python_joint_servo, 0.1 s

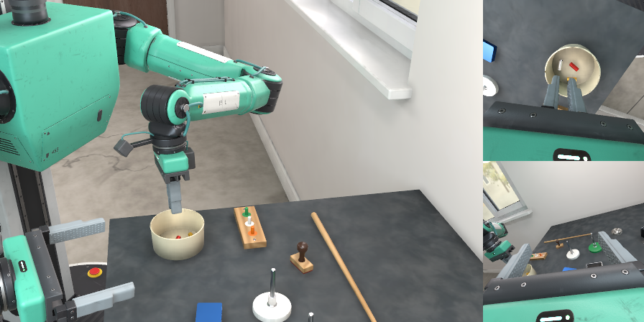R joints 14 47 23 103 -66 72 -34, 565 -433 261, 57 82 -7, 79 -58 -21, 110. L joints 76 8 -77 109 75 -101 141, 447 -93 109, 8 -8 -99, -69 71 -12, 14. Torso joints 513. Camera 972 -882 725, -38 79 -48, 90 43 0
right.servo_j([0.239, 0.812, 0.409, 1.794, -1.145, 1.256, -0.600])
right.gripper.move(0.110)
left.servo_j([1.334, 0.133, -1.335, 1.901, 1.307, -1.763, 2.464])
left.gripper.move(0.014)
torso.move(0.513)

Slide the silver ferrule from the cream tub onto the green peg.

left.servo_j([1.323, 0.127, -1.348, 1.889, 1.290, -1.751, 2.459])
